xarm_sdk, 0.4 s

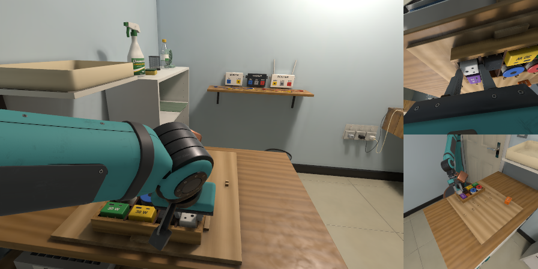R 420 -210 65, 49 -1 -87, 2 100 0, 39. Camera 58 -268 402, 92 9 -37, 11 -99 3
arm.set_servo_cartesian([420.0, -209.6, 65.4, 179.8, 29.6, 178.8])
arm.set_gripper_position(298)

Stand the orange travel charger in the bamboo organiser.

arm.set_servo_cartesian([433.3, -198.5, 96.5, 180.2, 27.1, 175.9])
arm.set_gripper_position(367)
